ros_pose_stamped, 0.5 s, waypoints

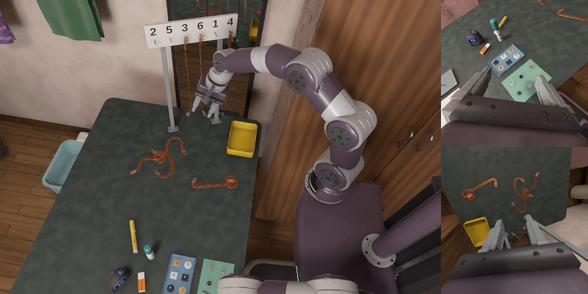R 466 -429 325, 31 5 -95, 95 -9 31, 46. L 351 95 132, 64 -43 -64, -73 -61 -32, 94. Camera 377 301 1181, 1 -56 -83, -100 -9 4
right_pose: {position: {x: 0.4657, y: -0.4290, z: 0.3247}, orientation: {x: 0.727, y: 0.667, z: 0.134, w: 0.087}}
right_gripper: {position: 0.0462}
left_pose: {position: {x: 0.3512, y: 0.0947, z: 0.1323}, orientation: {x: 0.790, y: -0.442, z: 0.424, w: 0.037}}
left_gripper: {position: 0.0940}

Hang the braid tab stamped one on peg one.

right_pose: {position: {x: 0.4731, y: -0.3624, z: 0.1458}, orientation: {x: 0.770, y: 0.605, z: 0.179, w: -0.093}}
left_pose: {position: {x: 0.3513, y: 0.0947, z: 0.1323}, orientation: {x: 0.790, y: -0.442, z: 0.424, w: 0.038}}
